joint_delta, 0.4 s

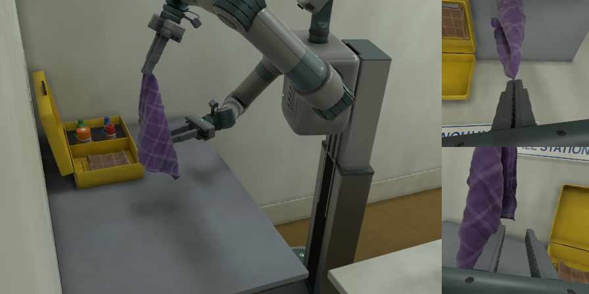R joints 22 35 -63 134 -32 -50 -117, 548 -21 214, 87 50 -4, 50 -87 0, 36. L joints 135 17 -109 102 -77 87 105, 606 79 505, 44 23 -87, -46 89 0, 2. Torso joints 763. Base. Camera 572 1495 1045, -12 -86 -49, -99 12 4

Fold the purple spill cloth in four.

R502499500499501500500500 L500502499503499499501501 B500500500
